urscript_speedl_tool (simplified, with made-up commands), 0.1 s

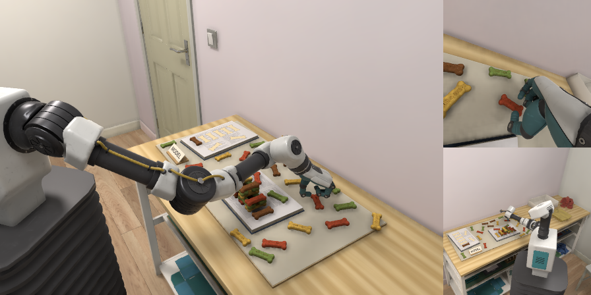R 267 699 851, 1 100 0, 100 -1 4, 15, tips 17 26 106, 17 68 107, 6 44 74, -10 40 66, -21 39 59. Base. Camera 734, -2 51 86, 100 5 0

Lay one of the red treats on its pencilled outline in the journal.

speedl(in_tool([-0.006, 0.003, -0.001, 0.01, 0.02, 0.03]), a=5)
rq_move(215)
set_thumb([0.000, 0.000, 0.000])
set_index([0.000, 0.000, 0.000])
set_middle([0.000, 0.000, 0.000])
set_ring([0.000, 0.000, 0.000])
set_little([0.000, 0.000, 0.000])
set_base([0.000, 0.000, 0.00])
